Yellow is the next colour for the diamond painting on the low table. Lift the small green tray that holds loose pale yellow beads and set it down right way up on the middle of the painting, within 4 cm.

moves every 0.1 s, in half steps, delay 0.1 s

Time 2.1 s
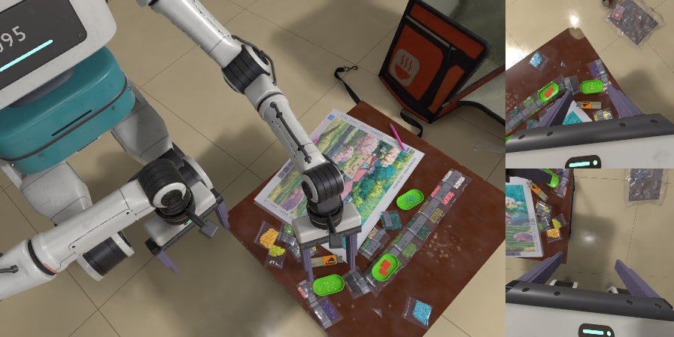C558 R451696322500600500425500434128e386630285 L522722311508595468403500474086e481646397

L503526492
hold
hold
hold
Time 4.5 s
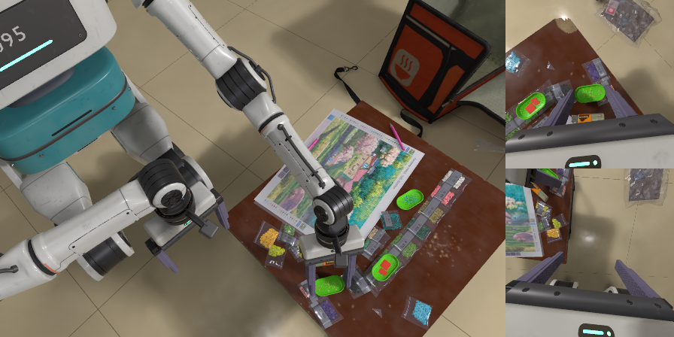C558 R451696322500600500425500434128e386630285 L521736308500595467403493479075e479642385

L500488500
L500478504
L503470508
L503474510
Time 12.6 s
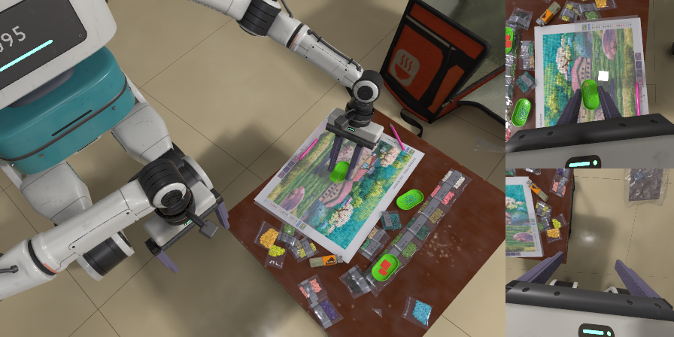C558 R451696322500600500425500434128e386630285 L536732384481594472418500557041e489637435

L498500500
hold
hold
hold
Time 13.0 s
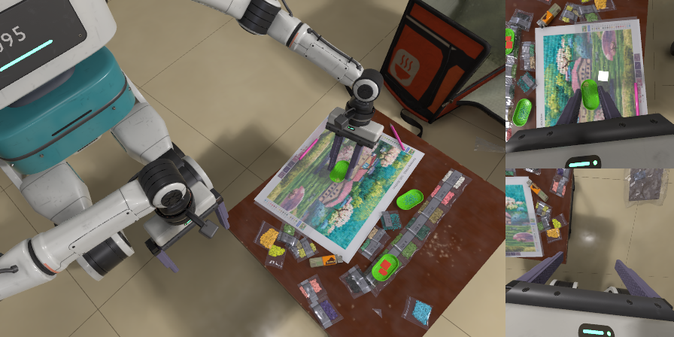C558 R451696322500600500425500434128e386630285 L535732384480594472418500557041e489637435

L502504498
L502510498
L500512498
L500512500
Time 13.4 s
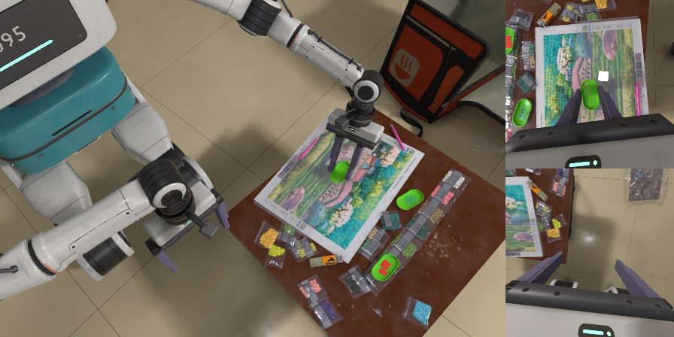C558 R451696322500600500425500434128e386630285 L536734384480594472418499557041e489637434

L500510498
L500510500
L500508500
hold
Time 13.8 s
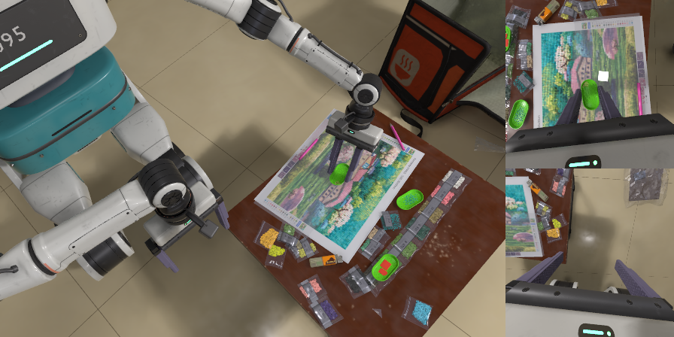C558 R451696322500600500425500434128e386630285 L535736384480594472418499557041e489638432

L500502500500500498500
hold
hold
hold
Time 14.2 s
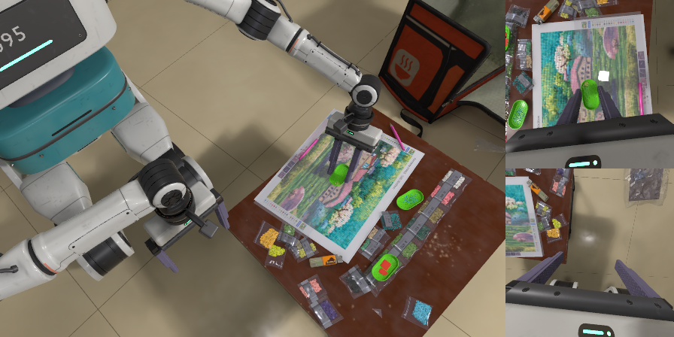C558 R451696322500600500425500434128e386630285 L535736384481594472418500557041e488638432

hold
L500500500500500500512
hold
hold
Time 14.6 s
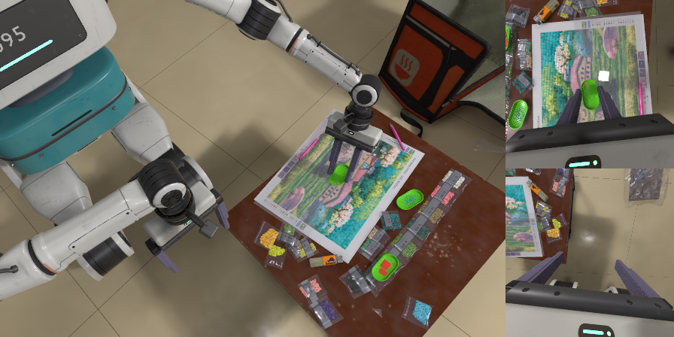C558 R451696322500600500425500434128e386630285 L535736384481594472418500557041e488638432

hold
hold
hold
L500494500
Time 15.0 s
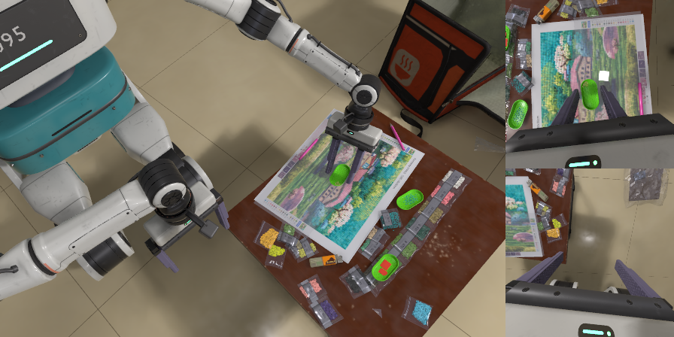C558 R451696322500600500425500434128e386630285 L535736384481594472418500557053e488638432

L500478502
L502452504
L505426506
L507410507500500502514
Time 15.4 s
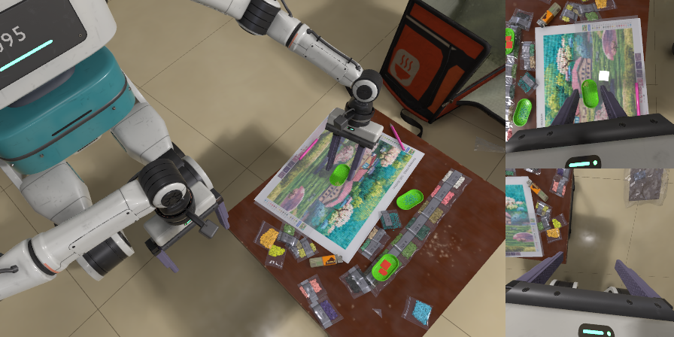C558 R451696322500600500425500434128e386630285 L536729385481594472418500557053e489634440

L507412509
L505428510498500502528
L503450508
L502472504
